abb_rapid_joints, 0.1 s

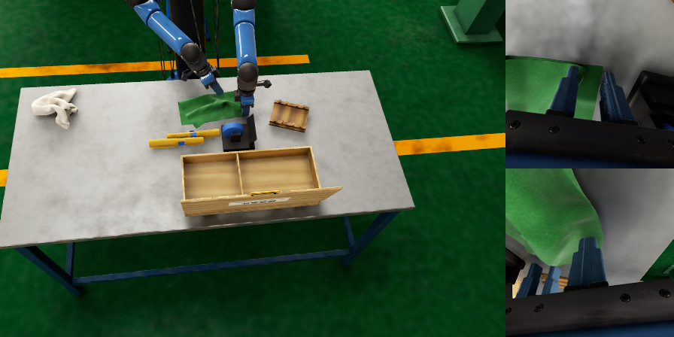R joints -34 -1 88 19 -63 -64, 408 81 890, 18 47 -86, -98 0 -21, 0. L joints -6 13 76 0 -89 -84, 512 170 887, 0 0 -100, 100 0 0, 30. Torso joints 836. Base. Camera 1534 -88 2312, -46 15 -88, 18 98 8
T_ROB_R: MoveAbsJ [-33.8,-1.0,88.0,18.8,-62.7,-64.3], vmax, fine, tool0;
T_ROB_R: g_MoveTo 0.0;
T_ROB_L: MoveAbsJ [-6.1,13.0,75.7,-0.1,-88.7,-83.9], vmax, fine, tool0;
T_ROB_L: g_MoveTo 30.1;
Set_torso [835.9];
Set_base [0.0,0.0,0.0];

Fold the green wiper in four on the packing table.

T_ROB_R: MoveAbsJ [-33.0,-0.8,90.3,18.0,-66.7,-63.5], vmax, fine, tool0;
T_ROB_R: g_MoveTo 11.0;
T_ROB_L: MoveAbsJ [-5.8,12.6,77.6,0.2,-90.1,-84.2], vmax, fine, tool0;
Set_base [0.0,0.1,0.0];
